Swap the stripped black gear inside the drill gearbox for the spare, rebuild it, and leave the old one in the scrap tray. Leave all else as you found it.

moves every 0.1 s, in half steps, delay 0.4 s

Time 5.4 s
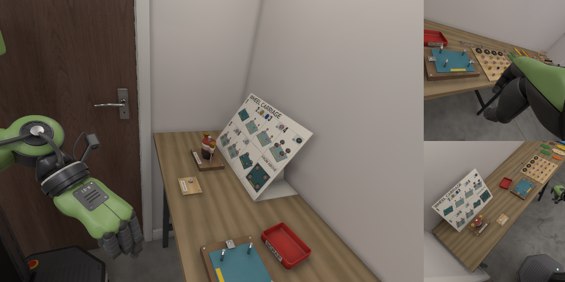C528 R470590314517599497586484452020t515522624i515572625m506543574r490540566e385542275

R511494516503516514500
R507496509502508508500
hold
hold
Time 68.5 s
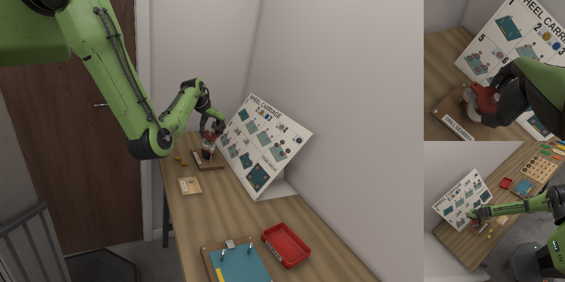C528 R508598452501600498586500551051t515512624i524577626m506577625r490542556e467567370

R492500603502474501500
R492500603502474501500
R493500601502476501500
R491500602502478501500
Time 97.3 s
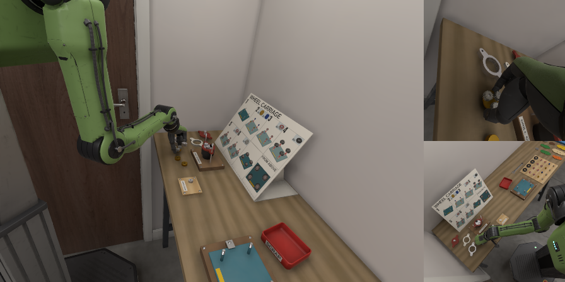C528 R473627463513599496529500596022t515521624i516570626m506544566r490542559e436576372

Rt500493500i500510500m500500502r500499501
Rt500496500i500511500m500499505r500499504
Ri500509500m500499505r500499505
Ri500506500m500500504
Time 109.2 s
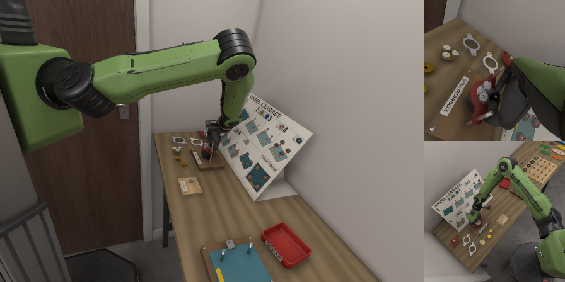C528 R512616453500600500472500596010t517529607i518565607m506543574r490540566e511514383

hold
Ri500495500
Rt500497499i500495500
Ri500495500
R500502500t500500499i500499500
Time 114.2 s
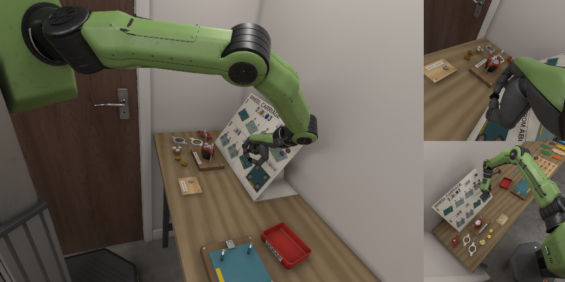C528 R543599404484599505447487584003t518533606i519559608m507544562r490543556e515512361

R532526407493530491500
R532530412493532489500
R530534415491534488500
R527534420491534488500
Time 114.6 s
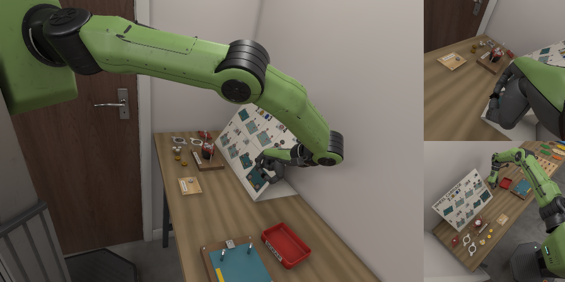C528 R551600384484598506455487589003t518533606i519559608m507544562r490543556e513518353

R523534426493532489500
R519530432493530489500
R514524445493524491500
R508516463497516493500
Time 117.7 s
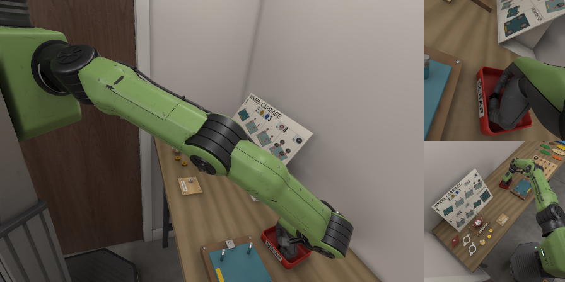C528 R562631349500600500500500600003t518533606i519559608m507545562r490543556e506547336

Ri500504500m500500501r500500501
Rt500499500m500499506r500498505
hold
Rm500500505r500499505
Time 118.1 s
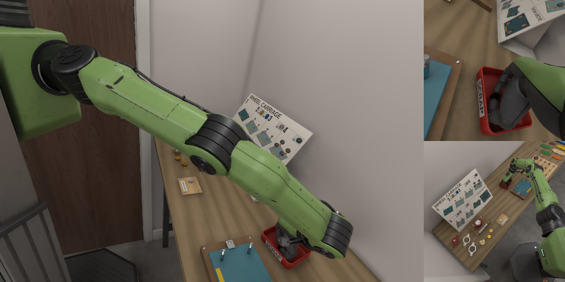C528 R562631349500600500500500600006t518531606i518561608m507544562r490543556e506547336

Ri499500500m500500505r500500504
Rm500500505r500500504
hold
Rr500500502
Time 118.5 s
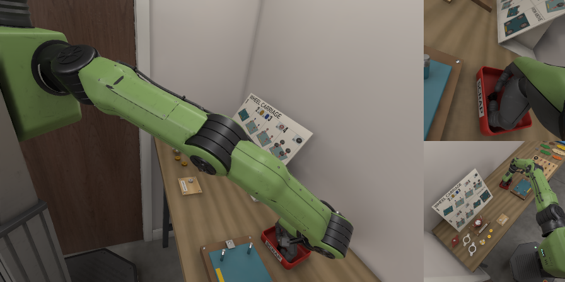C528 R562631349500600500500500600010t518529606i518565608m507543567r490541560e506547336

R500496500m500500501
R500488500e500490500
R500474500e500476500
R497462501e500462500
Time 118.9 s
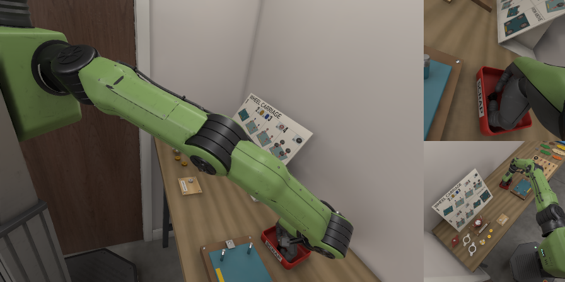C528 R562631349500600500500500600010t518529606i517565608m507543573r490541565e506547336

R497450501e500454500
R497442501e502452501
R499440502e501450503
R497448501e500452500
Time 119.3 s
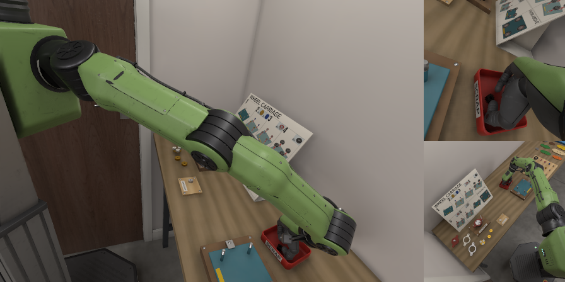C528 R562627349500600500500500600010t518529606i517565608m507543574r490541566e506544336

R497450501e500454500
R497452501e500454500
R497450501e500454500
R497452501e500454500
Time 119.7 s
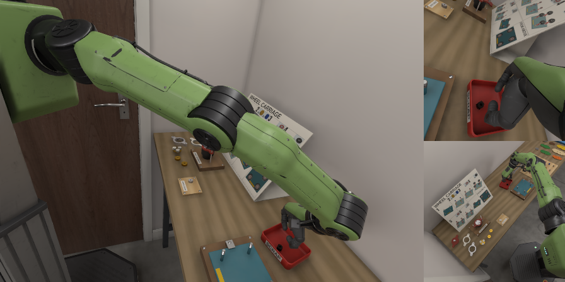C528 R562616349499600500499500600010t518529606i517565608m507543574r490541566e506535337

R497450501e500454500
R497452501e500454500
R497450501e500454500
R497450501e500454500
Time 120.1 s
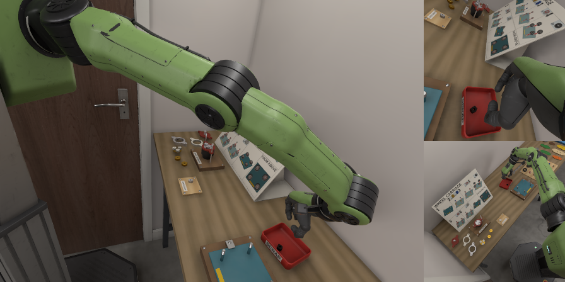C528 R562606349499600500499500600010t518529606i517565608m507543574r490541566e506524337

R497450501e500454500
R497458501e498456499
R497470501e498462496
R497484501e499478497
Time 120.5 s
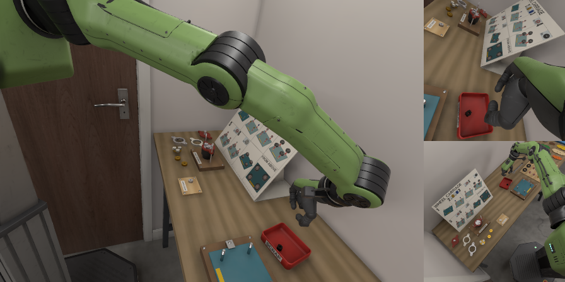C528 R562596349499600500499500600010t518529606i517565608m507543574r490541566e506515337

hold
hold
hold
hold
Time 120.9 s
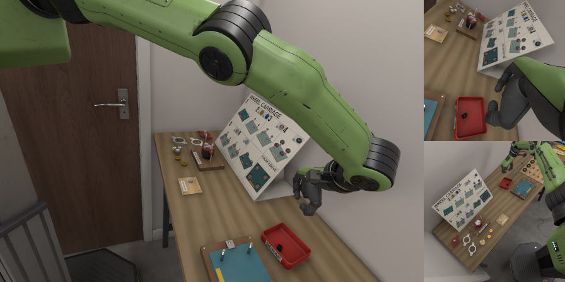C528 R562589349500600500500500600010t518529606i517565608m507543574r490541566e506505336

hold
R497504517
R495510536501498503500
R489518561
R484522577502496504500
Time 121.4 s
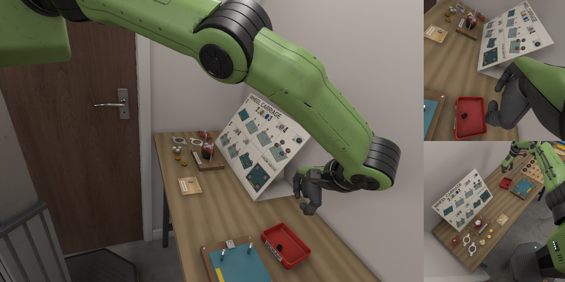C528 R562589349500600500500500600010t518529606i517565608m507543574r490541566e506504336

R479522590502496504500
R474522594
R471520595501498503500
R467518594
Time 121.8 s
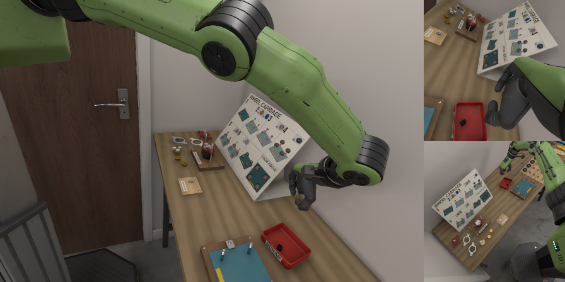C528 R561591355499600500499500600010t518529606i517565608m507543574r490541566e507503338

R465512593
R461510593502500501500
R456506593504500500500
R452504588504502500500
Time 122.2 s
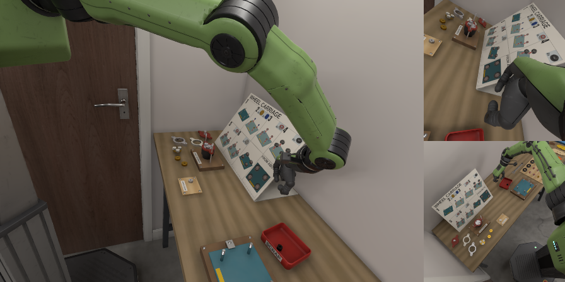C528 R556596374496600501497499600010t518529606i517565608m507543574r490541566e509500342

R445502584504504500500
R439504578506508501500
R433508569507512500500
R429512556505516499500
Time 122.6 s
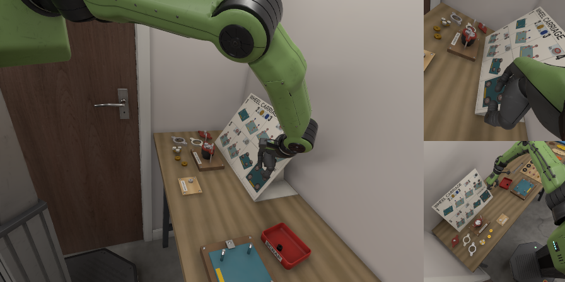C528 R548598393496600502497498600010t518529606i517565608m507543574r490541566e511497346

R431518538505520499500
R433522523504524498500
R437524509505526496500
R440524499503530495500
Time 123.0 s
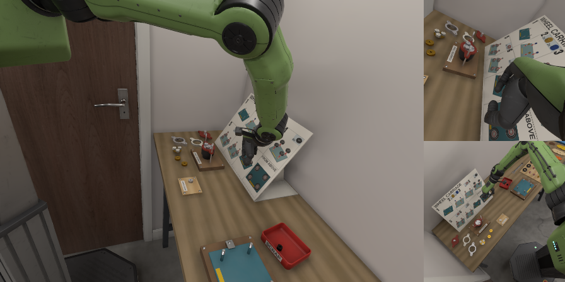C528 R536599409496600505502495600010t518529606i517565608m507543574r490541566e511496347

R442526491502532497500
R444524488501534498500
R447524487499534497500
R450526486498534499500
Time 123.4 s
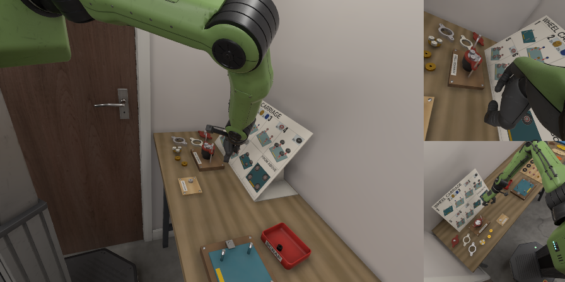C528 R522603415499600508518492598010t518529606i517565608m507543574r490541566e508502341

R451524485497536501500
R453524486495536501500
R453522488493532503500
R457520491492528505500
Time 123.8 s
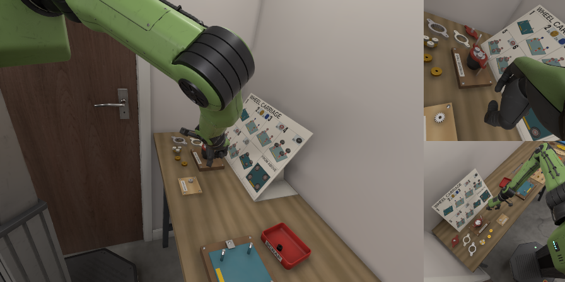C528 R511608413503600509540491591010t518529606i517565608m507543574r490541566e499516330

R466516494492522505500
R479510497493514503500
R489506498496508502500
hold
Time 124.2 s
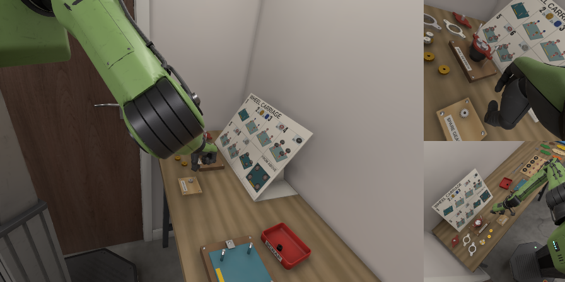C528 R501613410504600505561494579010t518529606i517565608m507543574r490541566e483533322

hold
hold
R496518500
R493536500
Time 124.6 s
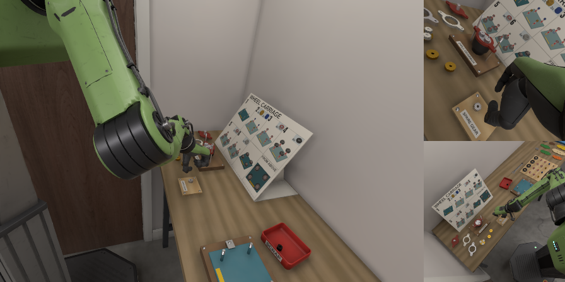C528 R496616409502600501570498571010t518529606i517565608m507543574r490541566e474541322

R492550502499500502500
R493552503
R496544502
R499534502
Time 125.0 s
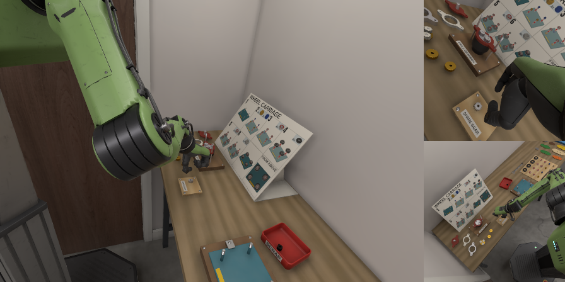C528 R495617409502600500570499571010t518529606i517565608m507543574r490541566e473542322

R499526502500500500500
R500520500
R500510500
hold
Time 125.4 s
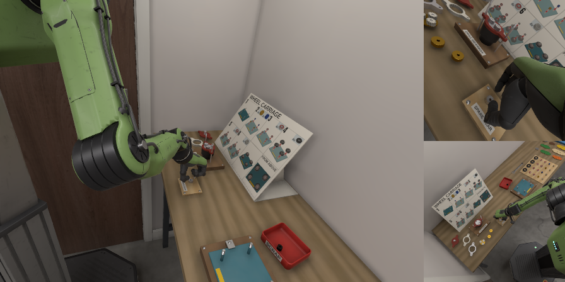C528 R494627409500600500570500571010t518529606i517565608m507543574r490541566e464551324

R498502499500500500500
hold
Rt500504500i501496500
R500500500t500505500i501495500
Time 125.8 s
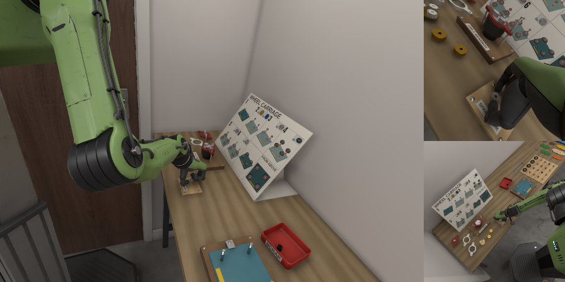C528 R494631410500600500570500571010t518529606i517565608m507543574r490541566e462553326

hold
R500500500i500495500
Rt500498500i500499500
Rt500500499i500498499m500500499r500500499
Rt501504497i501496497m500500497r500500497
hold
